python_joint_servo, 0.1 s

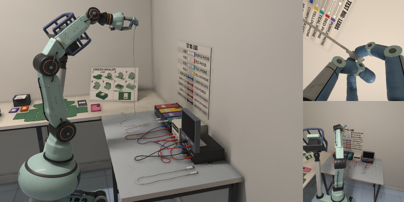R joints -29 -26 70 -28 48 17, 434 76 655, 97 14 -21, 21 3 98, 20, tips 0 28 101, 13 4 133, -12 1 132. Torso joints 74. Base. Camera 133 -1500 710, 22 93 -30, 97 -24 -2
arm.servo_j([-0.498, -0.451, 1.225, -0.484, 0.841, 0.294])
arm.gripper.move(0.020)
arm.move_thumb(0.000, 0.028, 0.101)
arm.move_index(0.013, 0.004, 0.133)
arm.move_middle(-0.012, 0.001, 0.132)
torso.move(0.074)
base.move(0.000, 0.000, 0.000)

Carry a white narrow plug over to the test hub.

arm.servo_j([-0.615, -0.424, 1.219, -0.509, 0.832, 0.299])
arm.gripper.move(0.005)
arm.move_index(0.001, 0.001, 0.125)
arm.move_middle(0.000, 0.002, 0.125)
